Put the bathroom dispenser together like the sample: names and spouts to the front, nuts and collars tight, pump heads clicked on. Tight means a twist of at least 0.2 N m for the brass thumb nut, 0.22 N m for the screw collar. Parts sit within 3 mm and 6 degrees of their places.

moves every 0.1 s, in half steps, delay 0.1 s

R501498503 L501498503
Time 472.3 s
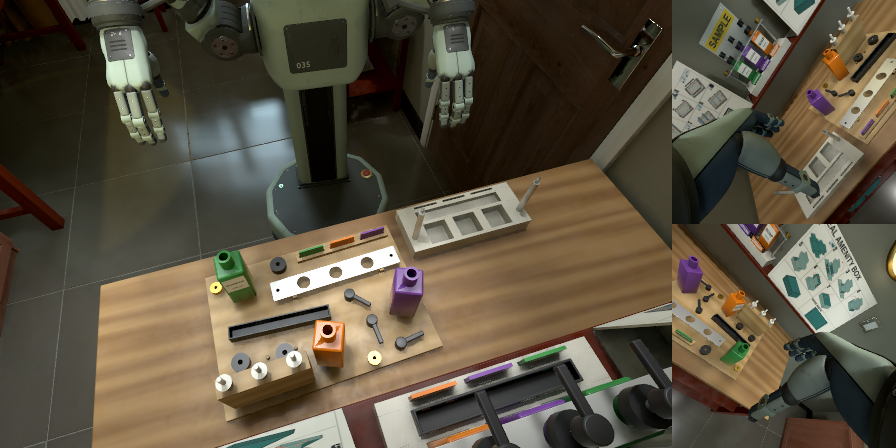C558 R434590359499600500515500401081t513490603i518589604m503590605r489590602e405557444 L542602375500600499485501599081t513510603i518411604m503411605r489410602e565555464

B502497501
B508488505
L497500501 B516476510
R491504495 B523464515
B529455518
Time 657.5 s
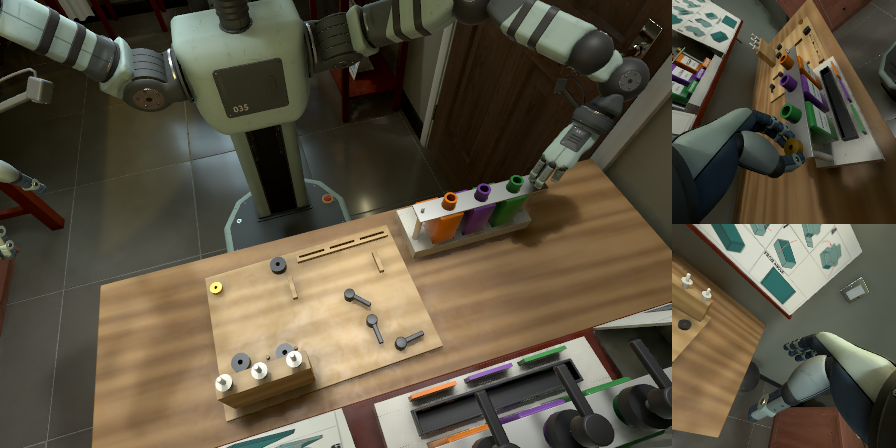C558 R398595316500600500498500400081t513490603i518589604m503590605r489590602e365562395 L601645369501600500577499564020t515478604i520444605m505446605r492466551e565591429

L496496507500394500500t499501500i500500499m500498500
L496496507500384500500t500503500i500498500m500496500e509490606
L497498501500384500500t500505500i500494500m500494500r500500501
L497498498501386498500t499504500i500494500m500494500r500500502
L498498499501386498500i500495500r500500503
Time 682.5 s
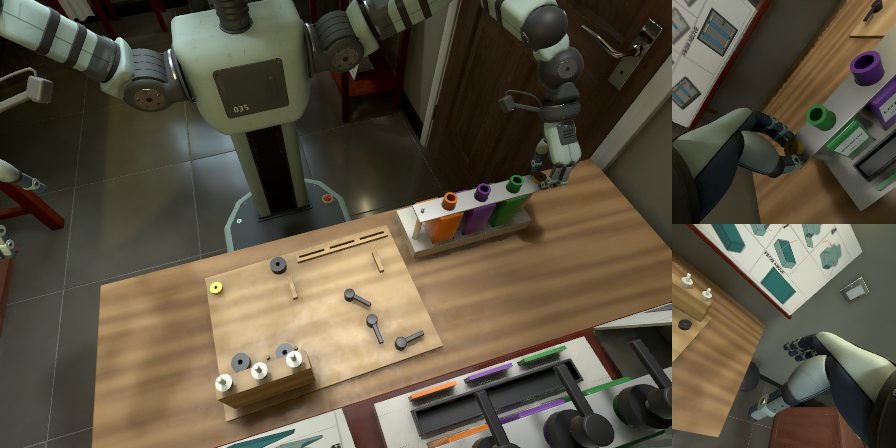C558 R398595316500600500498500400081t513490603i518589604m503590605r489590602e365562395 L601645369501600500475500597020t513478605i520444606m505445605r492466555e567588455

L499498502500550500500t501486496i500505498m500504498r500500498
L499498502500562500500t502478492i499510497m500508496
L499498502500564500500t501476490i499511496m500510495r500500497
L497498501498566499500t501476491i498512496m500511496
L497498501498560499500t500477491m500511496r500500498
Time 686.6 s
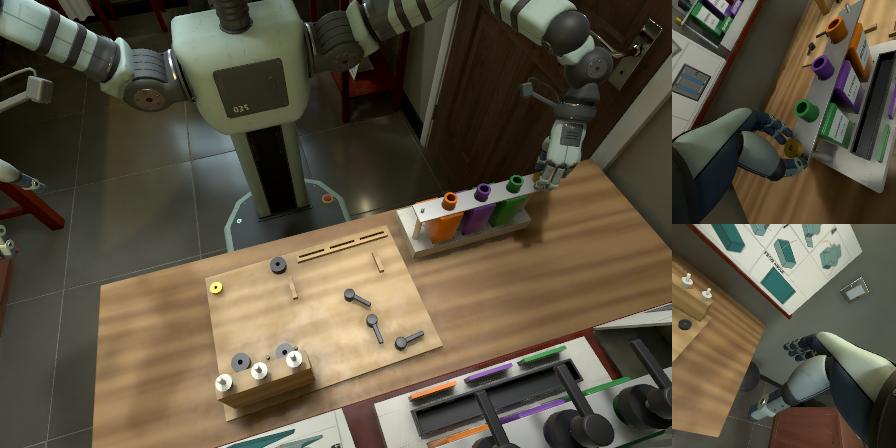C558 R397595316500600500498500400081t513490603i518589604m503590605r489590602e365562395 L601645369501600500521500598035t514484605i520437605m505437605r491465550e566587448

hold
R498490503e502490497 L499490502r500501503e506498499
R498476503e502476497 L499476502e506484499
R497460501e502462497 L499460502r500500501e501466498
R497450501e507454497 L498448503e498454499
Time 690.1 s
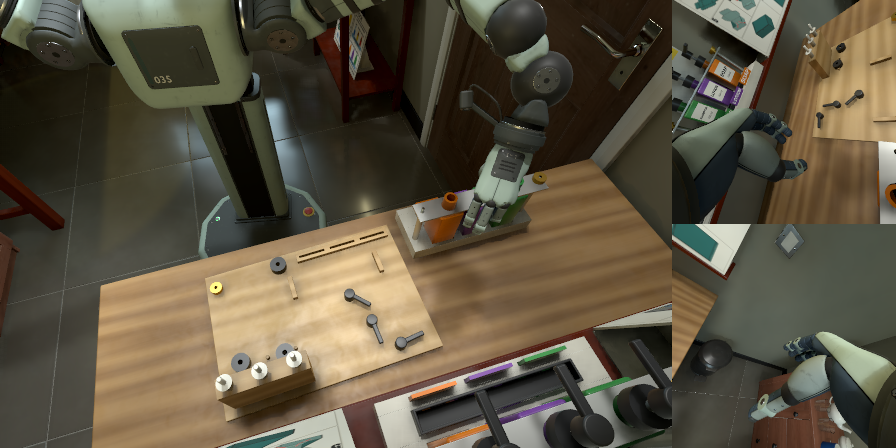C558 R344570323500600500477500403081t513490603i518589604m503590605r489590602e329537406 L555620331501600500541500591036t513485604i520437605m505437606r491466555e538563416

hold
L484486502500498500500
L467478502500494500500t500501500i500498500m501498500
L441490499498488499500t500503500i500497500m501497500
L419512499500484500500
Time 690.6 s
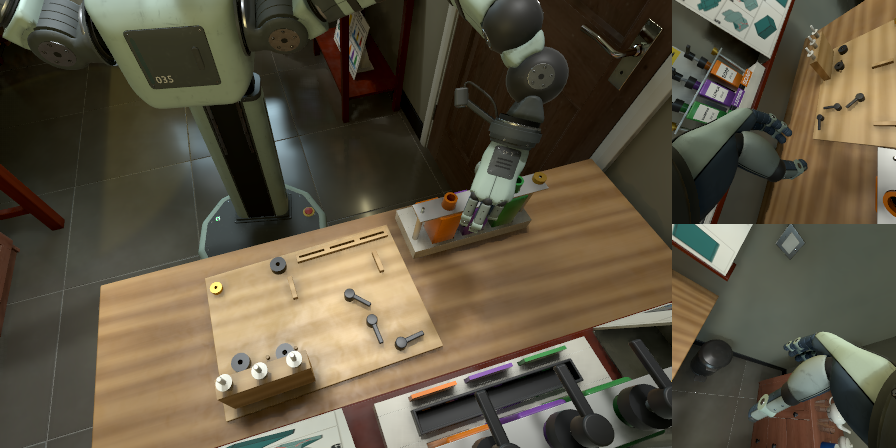C558 R345570322500600500477500403081t513490603i518589604m503590605r489590602e329537406 L551618331501600500538500592037t513485604i520436605m505436606r491466555e538562418

L404528499500480500500
L398536497500478500500
L396542498500478500500
L396542498500478500500
L396542498500478500500
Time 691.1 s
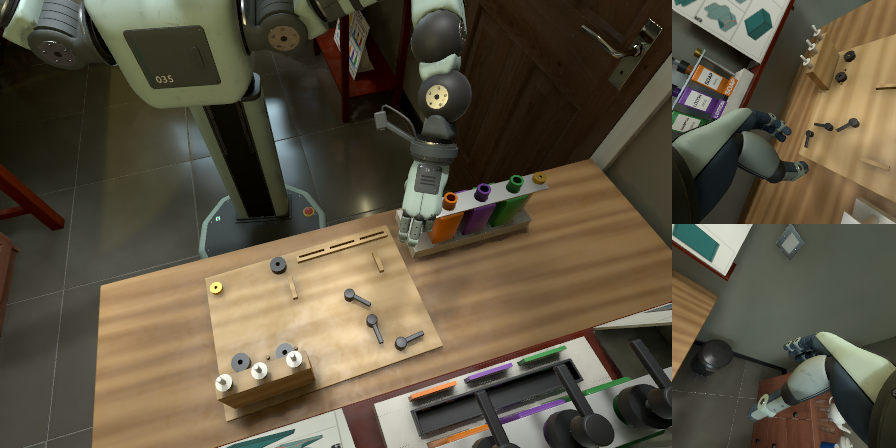C558 R345570322500600500477500403081t513490603i518589604m503590605r489590602e329537406 L523628330501600500518500598041t513488604i520434605m506434606r491466555e539562420

L396540498498478499500e480484452
L396542498498478499500
L396542498499478502500
L396542497499478502500
L396540497499478502500
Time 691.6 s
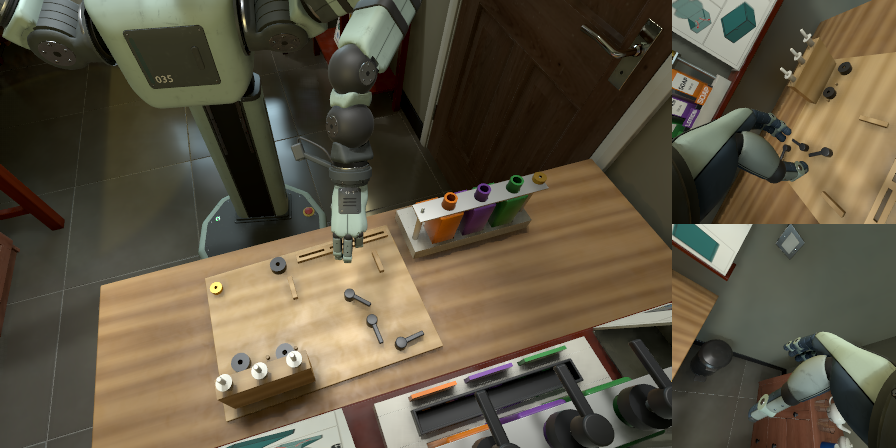C558 R345570322500600500477500403081t513490603i518589604m503590605r489590602e329537406 L499638329501600500501500600041t513488604i520434605m506434606r491466555e532557408

L396540497500478500500
L396542497500478500500
L396542498499478502500
L397542499499478502500
L398540497498478499500e372522425
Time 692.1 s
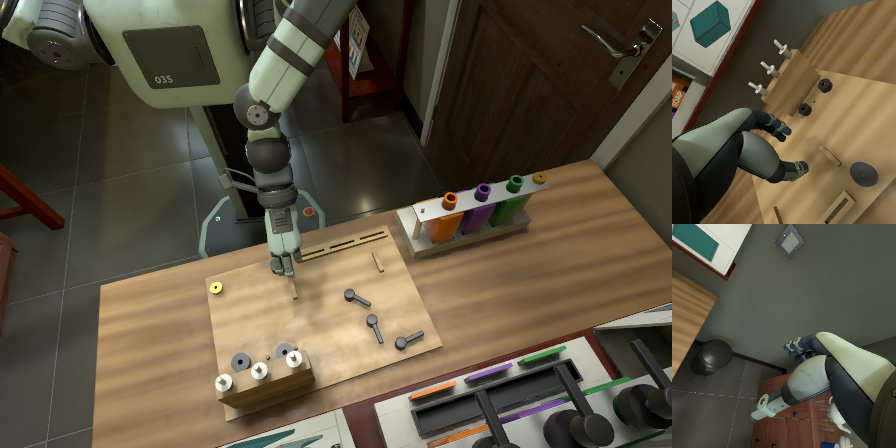C558 R345570322500600500477500403081t513490603i518589604m503590605r489590602e329537406 L469651328501600500479500598041t513488604i520434605m506434606r491466555e500551379

L398540497498478499500
L398542497499476502500
L400542498499478502500
L408540499500480500500
L421536500498482499500
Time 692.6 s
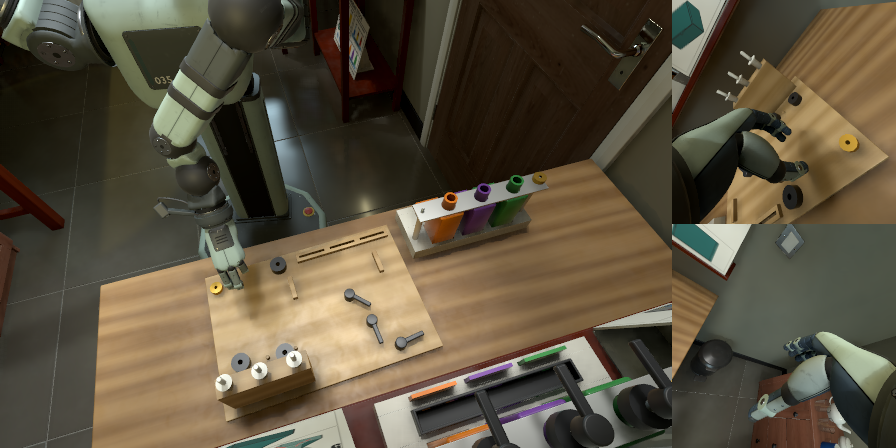C558 R345570322500600500477500403081t513490603i518589604m503590605r489590602e329537406 L445661327501600500463500593041t513488604i520434605m506434606r491466555e474559368

L442532501497486501500
L463526501499492502500
L483516500
L496508500500498500500
hold
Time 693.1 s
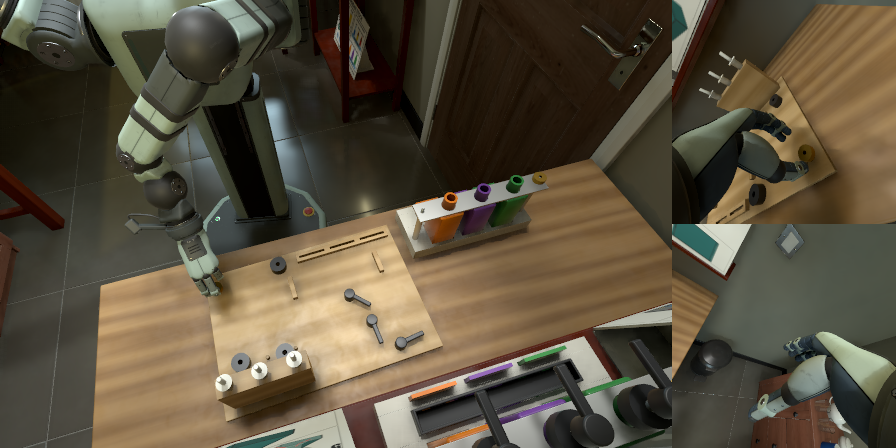C558 R345570322500600500477500403081t513490603i518589604m503590605r489590602e330537406 L433668326501600500454500589041t513488604i520434605m506434606r491466555e457568366

L501500503
hold
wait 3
L504500501
hold
L504500501
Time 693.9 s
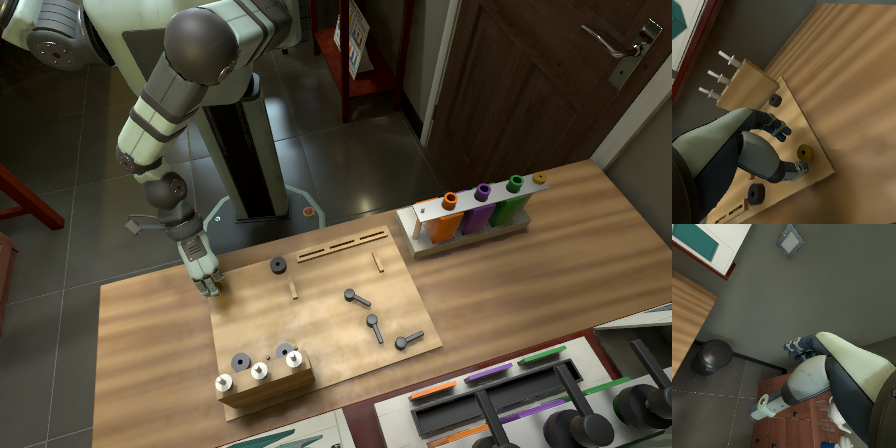C558 R345570322500600500477500403081t513490603i518589604m503590605r489590602e330537406 L434668326501600500454500589041t513488604i520434605m506434606r491466555e457569366

L504498501
hold
hold
L504514501t500497500i500503500m500503500
L506528500t500495500i500502500m499503499
L506536502t500498500i500501500m500502500
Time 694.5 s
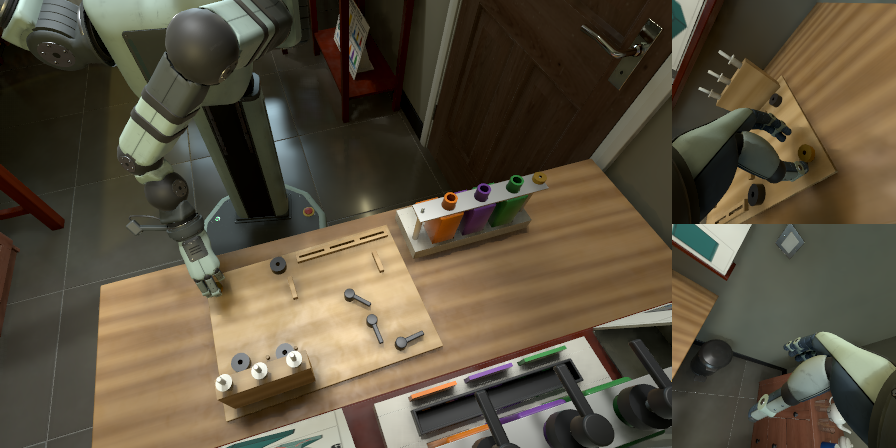C558 R345570323500600500477500403081t513490603i518589604m503590605r489590602e330537406 L434670326501600500454500589039t513487604i520435605m506435606r491466555e457571365

L504534501t500496500i500503500m500504500
L501526503t500496500i500505500m500505500
L501516503m500505500
Lt499496500i500505500m500505500
Lt499496500i500505500m500505500
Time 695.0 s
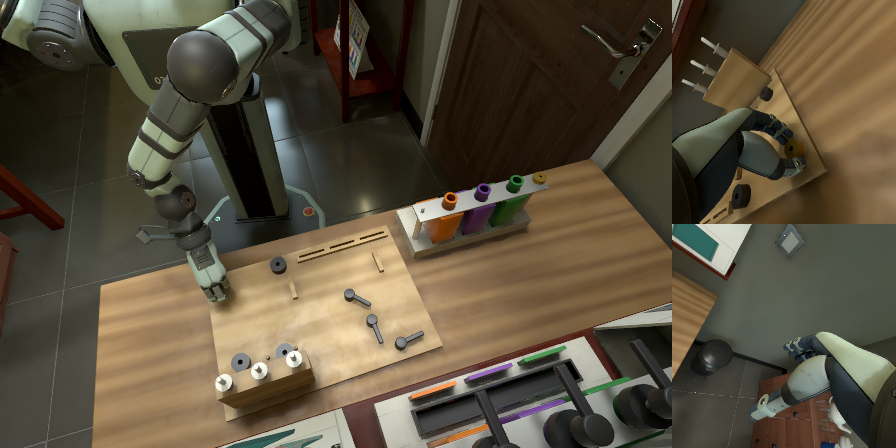C558 R345570322500600500477500403081t513490603i518589604m503590605r489590602e330537406 L435677326501600500454500589028t513481605i520440605m505441605r491466555e456575364

Lt500496500i500505500m500505500
Lt500495500i500504500
Lt500497499i500501500m500501499
Lt501493498i500502499m500503498r500500498
Lt501492498
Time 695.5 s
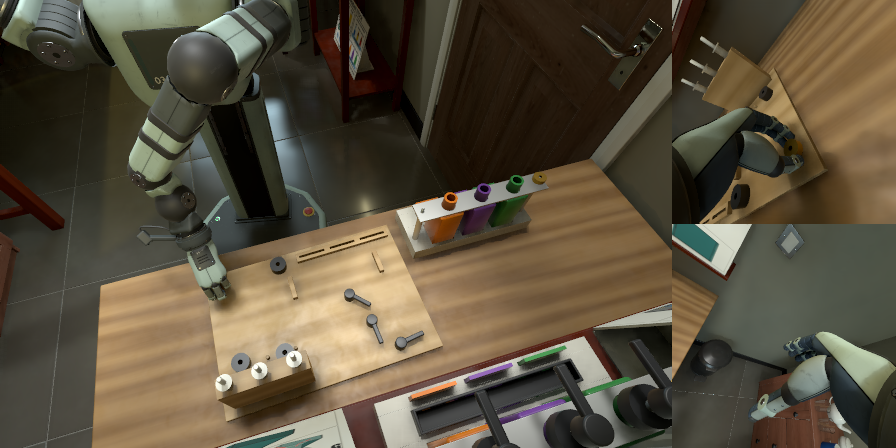C558 R345570322500600500477500403081t513490603i518589604m503590605r489590602e330537406 L435677326501600500454500589020t512478605i520445605m505445605r491466555e456575364

Lt501492498i499504499m500505499r500500497
Li499505499
Lt500492498r500500498
Lr500500498
Lt500491498r500500498
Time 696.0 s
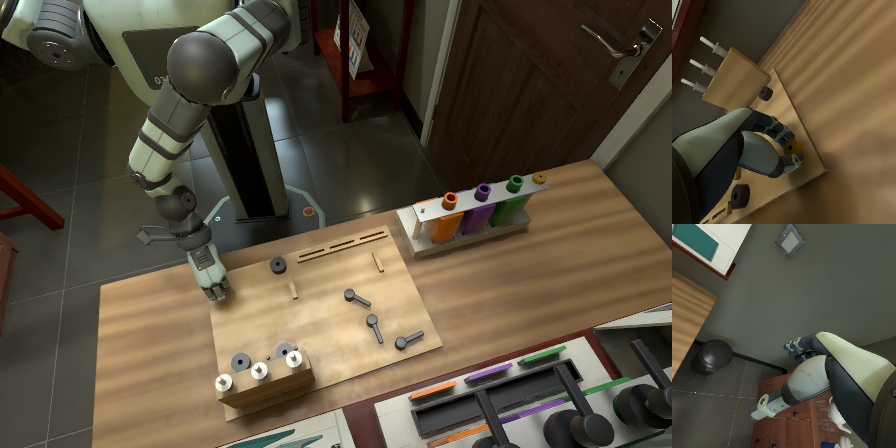C558 R345570322500600500477500403081t513490603i518589604m503590605r489590602e330537406 L435677326501600500454500589018t513477604i520445605m506446605r491466552e456575364

Lr500500498e495496502
Lt501491498r500499498e482490508
L504496501m499505498r500499498e478482513
L511482504t501490498r500499498e491474512
L523466507e513464509
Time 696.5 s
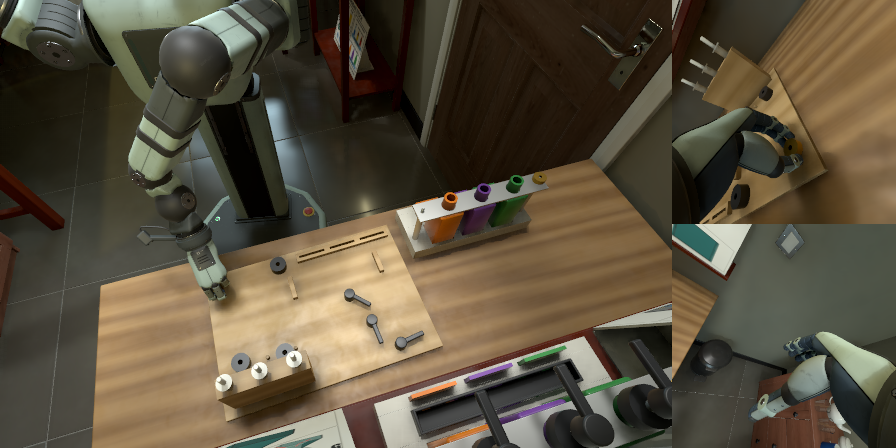C558 R345570322500600500477500403081t513490603i518589604m503590605r489590602e329537406 L435677326501600500454500589018t512477604i520445605m505446605r491465549e453571366

L546458513499500502500m500505498r500499499
L568456518t501490497i499505498r500499499
L586458520500498500500
L598462525
L601464526500498500500
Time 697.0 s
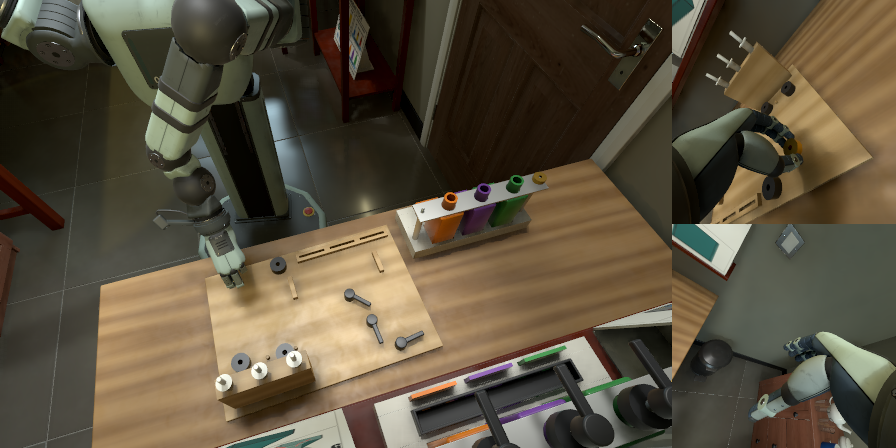C558 R345570322500600500477500403081t513490603i518589604m503590605r489590602e329537406 L450666330500600500453500589018t512476604i520445605m505446605r491464547e467559369

L601466526500498500500
L601466526500498500500
L601466526500498500500
L601464526e602472548
L603464527500498500500e606478558
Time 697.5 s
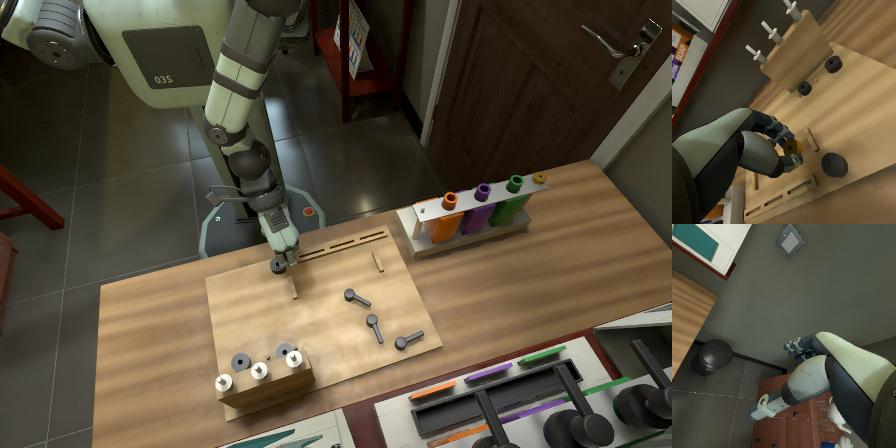C558 R345570322500600500477500403081t513490603i518589604m503590605r489590602e329537406 L477657336500600499452501588018t512476604i519445605m505446605r491464547e491549378

L601466526500498500500e607482567
L601466526501498498500e603488578
L600466525501498498500
L600464525500498500500
L600464525500498500500
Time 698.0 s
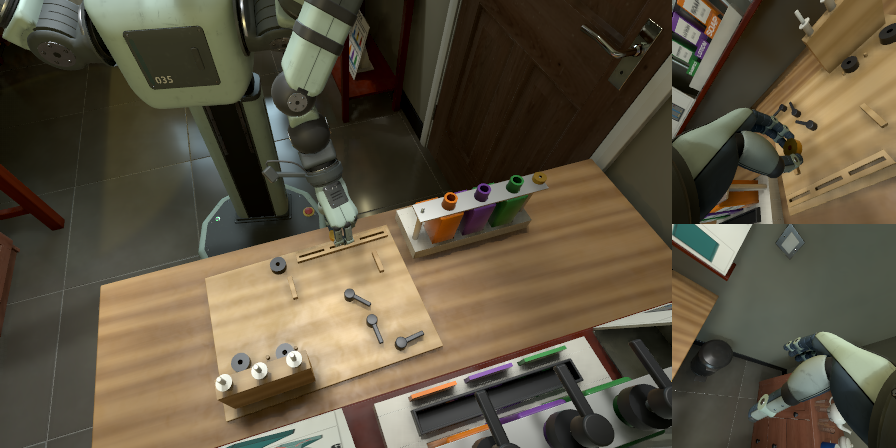C558 R345570322500600500477500403081t513490603i518589604m503590605r489590602e329537406 L503649342501600500451501587018t512476604i519445605m505446605r491464547e518546400

L595466526500498500500
L578474521
L558480516e517498550
L551484513501498498500e456452513
L553480514e422430496
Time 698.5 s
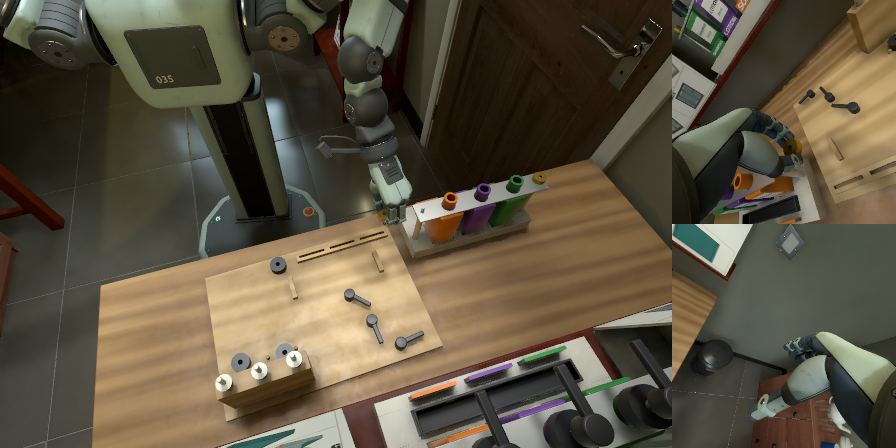C558 R345570323500600500477500403081t513490603i518589604m503590605r489590602e329537406 L524642347500600500450500586018t512476604i519445605m505446605r491464547e525545417

L560476517e424440492
L566474519e448462495
L556484515500498500500e471480493
L541494511e483492487
L521502506e489498485
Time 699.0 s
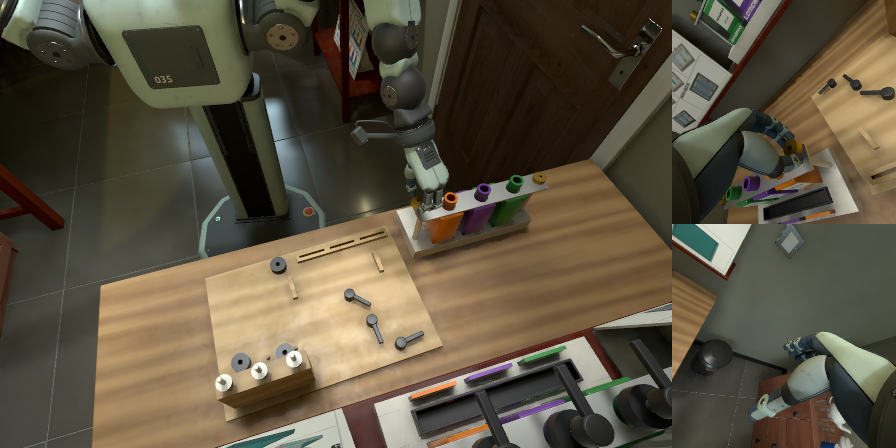C558 R345570323500600500477500403081t513490603i518589604m503590605r489590602e329537406 L539638351501600500448500586018t512476604i519445605m505446605r491464547e513535416

L507502503e492498486
Le495500492
hold
Lt500490497i500505499
hold
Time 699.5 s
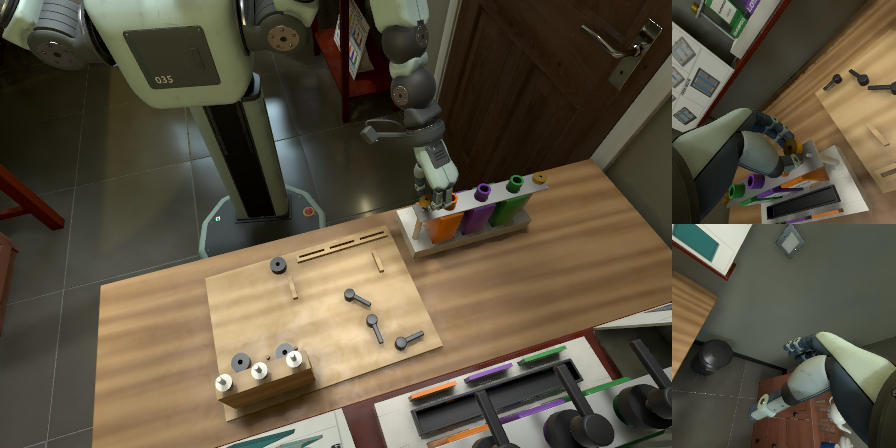C558 R345570322500600500477500403081t513490603i518589604m503590605r489590602e329537406 L541638351501600500448500586018t512476604i519445605m505446605r491464547e512535414

hold
hold
L497498501
hold
L497498503
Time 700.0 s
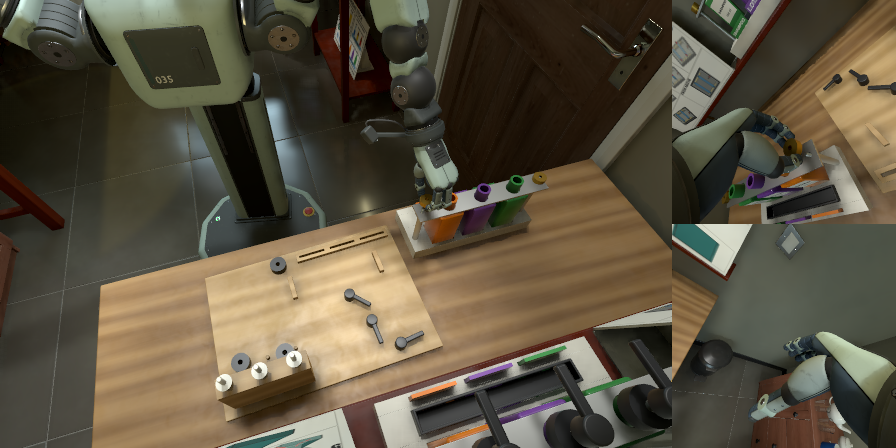C558 R345570322500600500477500403081t513490603i518589604m503590605r489590602e330537406 L541638351501600500448500586018t512476604i520445605m505446605r491464547e512535414

hold
hold
L499508504498500499500e500502489
L498516506e499504480
L497514507e495502479
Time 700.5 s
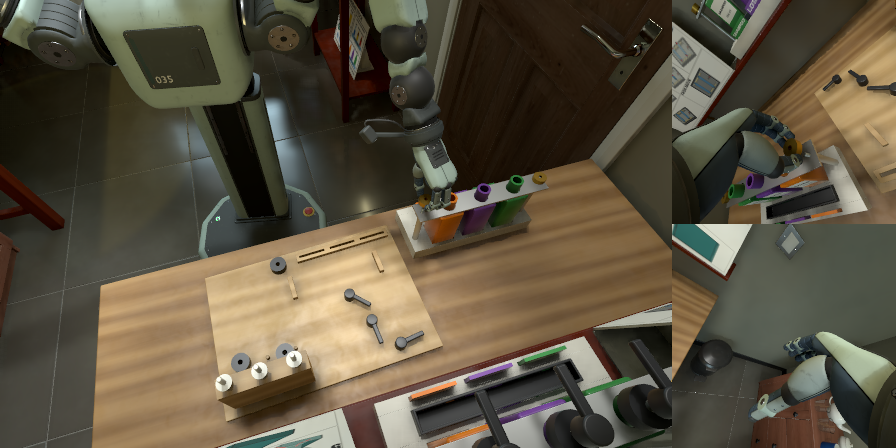C558 R345570323500600500477500403081t513490603i518589604m503590605r489590602e329537406 L540639352501600499448501586018t512476604i520445605m505446605r491464547e511535413

L498506506e491500484
Le493500491
hold
hold
hold
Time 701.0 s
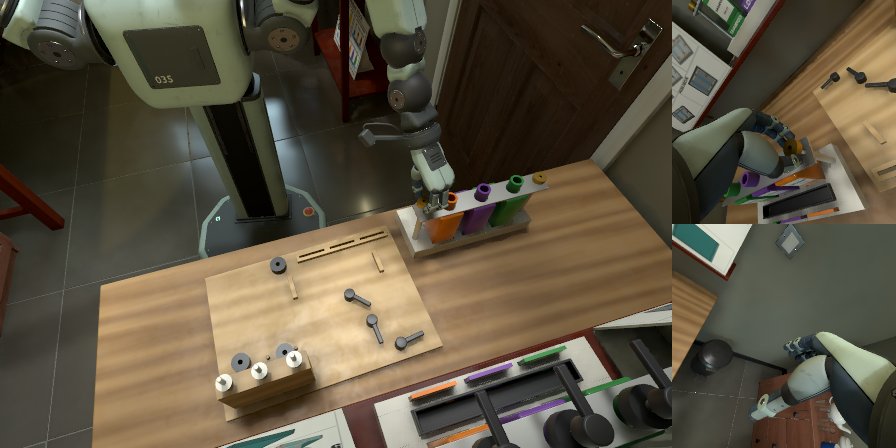C558 R345570322500600500477500403081t513490603i518589604m503590605r489590602e329537406 L540641352501600499448501586018t512476604i520445605m505446605r491464547e510535411

hold
L500504500e496502488
L502508501499500497500e492504477
L501510503e490504475
L499508502e492504477
L499508502e493504480
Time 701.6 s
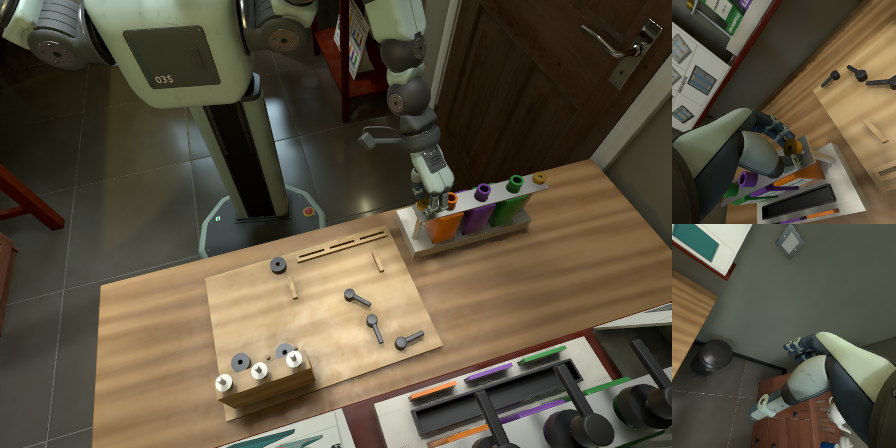C558 R345570322500600500477500403081t513490603i518589604m503590605r489590602e329537406 L540643352502600499448502586018t512476604i520445605m505446605r491464547e509536408

L501508503e493506480
L499504502
hold
hold
hold
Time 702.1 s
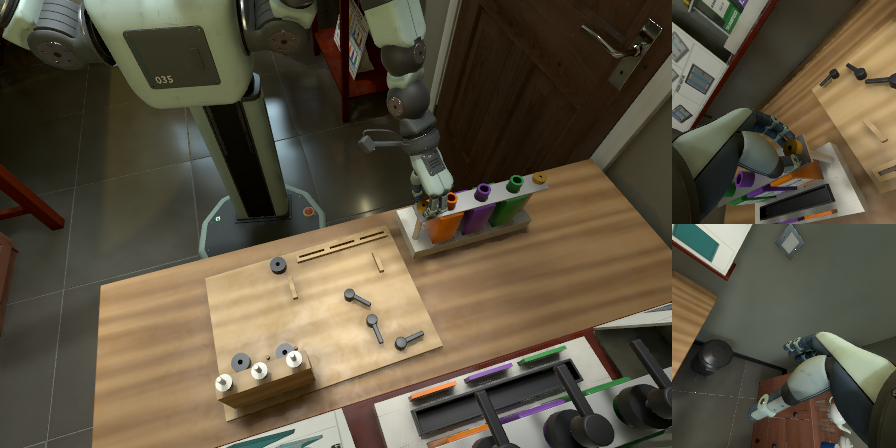C558 R345570322500600500477500403081t513490603i518589604m503590605r489590602e329537406 L540644352502600499448502586018t512476604i520445605m505446605r491464547e507536404

L497502501501500503500
L498504499503506503500t502490498m500506498
L498504499501540503500e509512487
L496500500499578502500e528520494
L496500500499598502500
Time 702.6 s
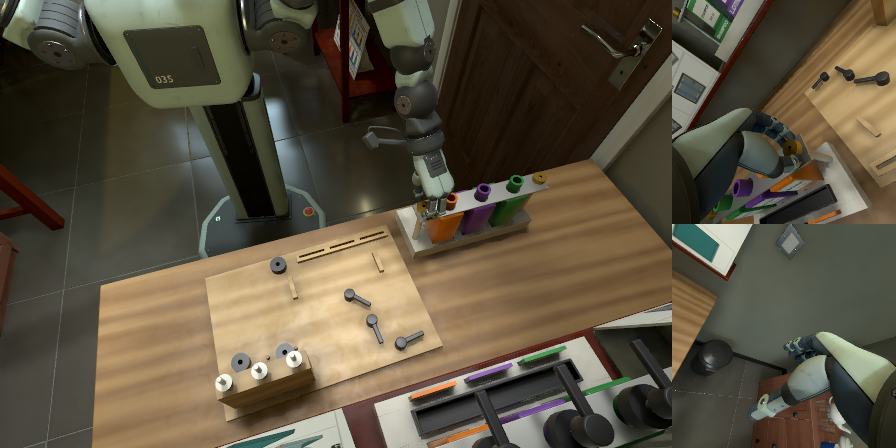C558 R345570323500600500477500403081t513490603i518589604m503590605r489590602e329537406 L540645352501600500464500593018t512477604i520446605m505447605r491464547e509537404

L496500500499602502500
L495498502499604502500
L495500502500602500500
L493500502500602500500
L493498502499600502500
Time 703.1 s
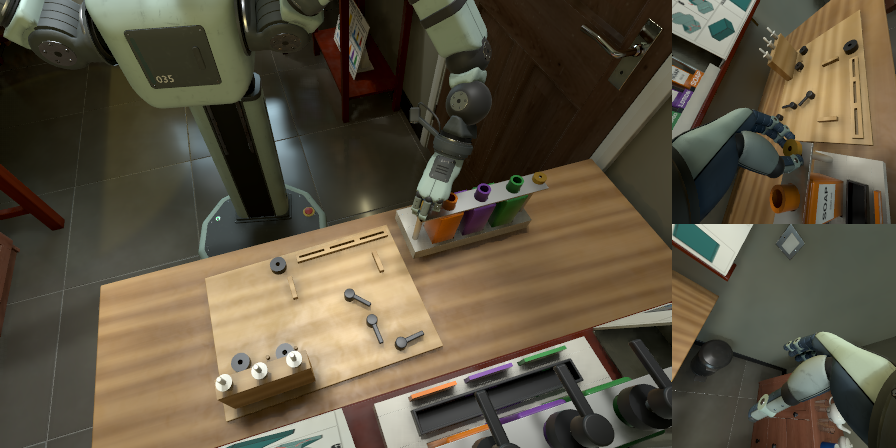C558 R345570322500600500477500403081t513490603i518589604m503590605r489590602e329537406 L540645352501600500560499580018t512478605i520447605m505448605r491464547e523549403

L495500502501600503500
L495500502499600502500t501490498i499502500m500502499
L494500504500602500500t500497500i500501500m500501500
L497500503500586500500t499500500i500499500m500499500
L497498503502514501500t499500500
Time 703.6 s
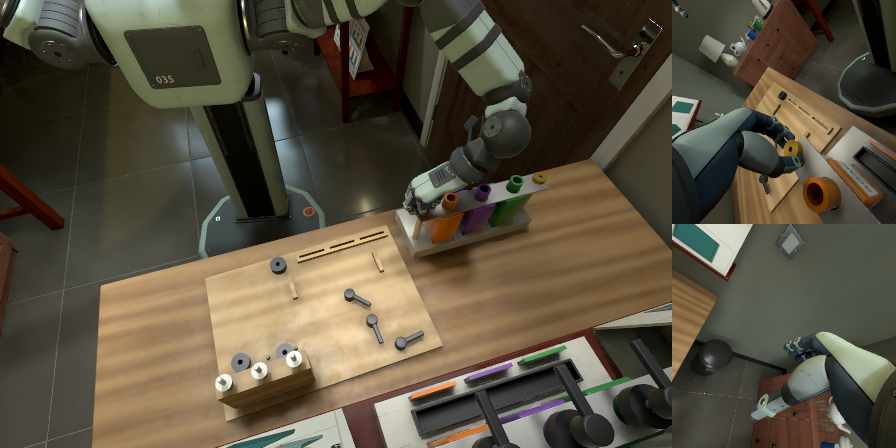C558 R345570322500600500477500403081t513490603i518589604m503590605r489590602e329537406 L540645352501600499599500511019t513479605i520447605m505448605r491464547e529561397

L497498501500434500500t500500499i500499500m500498500e492462527
L497496503500392500500t500501500i500499500m500498500
L497496503501384498500t501502500i500497500m500496500
L497496501501384498500t502505499i500493500m500492500r500501502
L500498500499384497500i500493500m500492500r500502505
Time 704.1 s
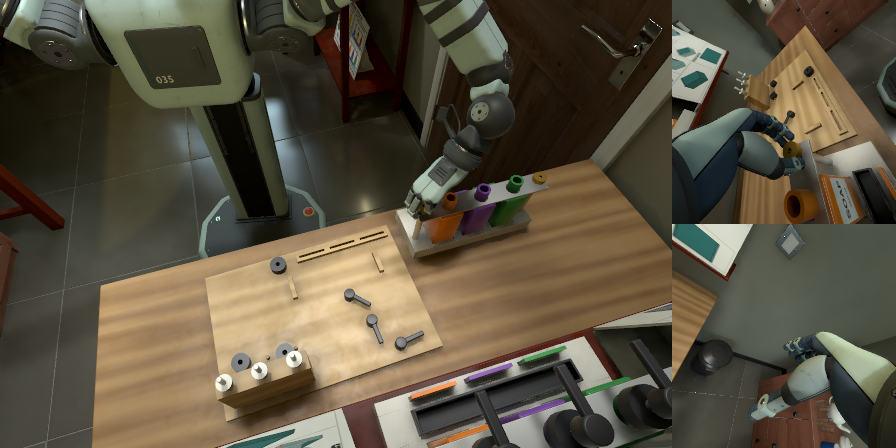C558 R345569323500600500477500403081t513490603i518589604m503590605r489590602e329537406 L540645352500600500573500569025t512482605i520444605m505444605r491464547e526554402

L502498501499384497500t500502500r500502506
L501498503501386498500e436450493
L501498503501386498500i500499500r500500504e420458463
L499498502499386497500t500497500i500500501m500501500r500500503
L500498500499390497500t500494500i500504501m500505501
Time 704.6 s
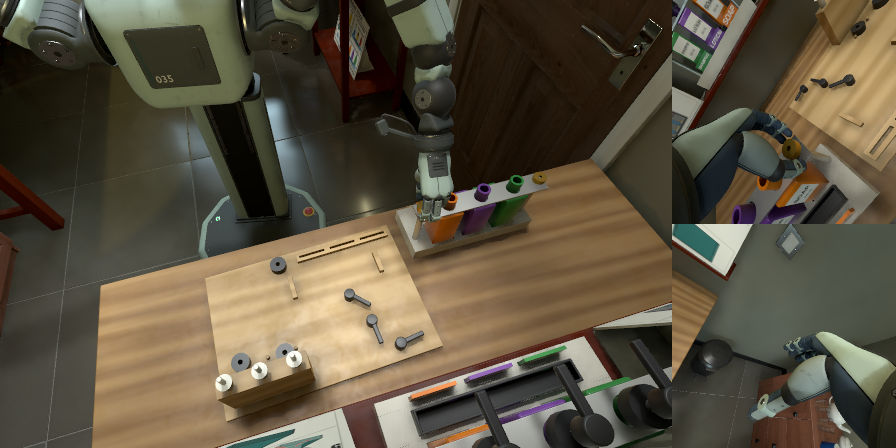C558 R345570323500600500477500403081t513490603i518589604m503590605r489590602e329537406 L540645352500600501477499597035t512485605i520438605m505437605r491466554e512540403

L500498500499396497500i500508500m500508500e403494441
L500498500498400499500t500495500i500506500m500505500
L501498503498400499500t500495500i500506500m500505500
L501500503499438497500t500497500i500501500m500501500
L499502502500516500500t500496499i500502499m500502499r500500499e497504492
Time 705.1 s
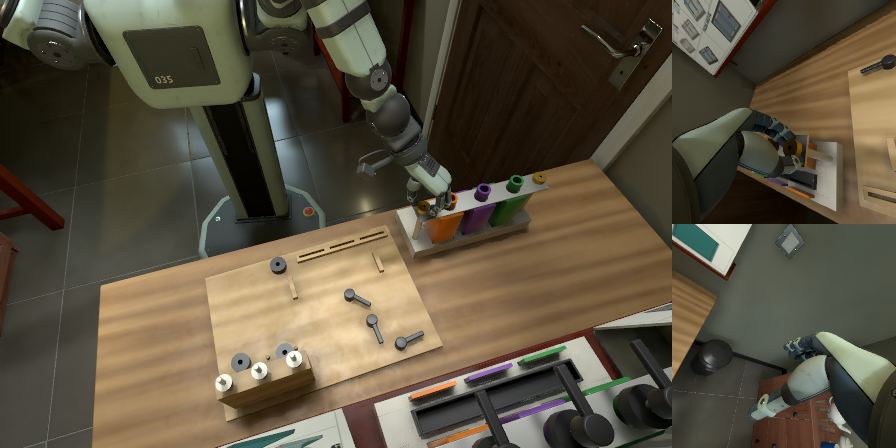C558 R345570322500600500477500403081t513490603i518589604m503590605r489590602e329537406 L540645352500600500410500543021t512478605i520445606m505444606r491466555e487538388

L499502502501578503500t501492497i499504498m500504498r500500498e536498512
L501500503499600502500t501490497i499506498m500506498r500500497e572496530
L500500500499602502500
L500498500499608502500i499506499m500506498r500500498
L498498499499614502500r500500498
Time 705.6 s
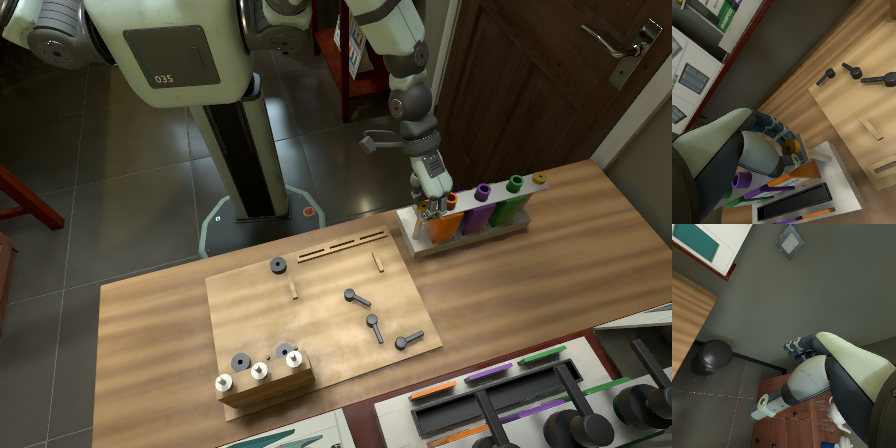C558 R345570323500600500477500403081t513490603i518589604m503590605r489590602e329537406 L540645352500600501467499594018t513476604i520446605m505445605r491466552e503539396

L498498499497618501500r500500498
L496498499497618501500r500500498
L496498500498616499500
L496498500500616500500t500489497i500503499m500503499r500499498
L496498500500616500500
